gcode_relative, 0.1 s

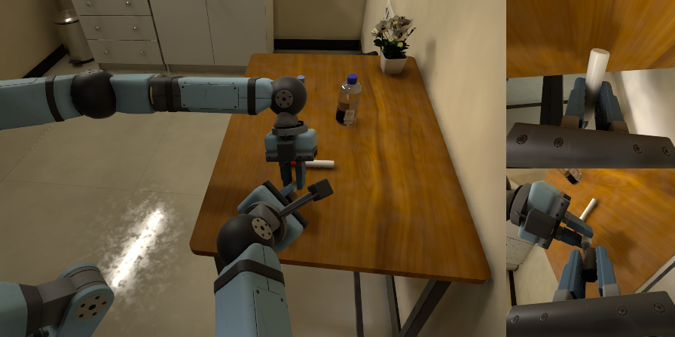R 622 -242 162, 79 41 -45, 18 -86 -48, 17. L 697 -174 107, -21 -40 -89, 62 -76 19, 17. Camera 346 -556 642, 40 60 -69, 80 -59 -5

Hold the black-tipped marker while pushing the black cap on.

T1 G91 G1 X-4.0 Y2.8 Z0.0 A0.5 B-0.4 C-0.2 S0.1
T2 G91 G1 X-2.0 Y-1.5 Z2.4 A-0.2 B0.7 C0.2 S0.0
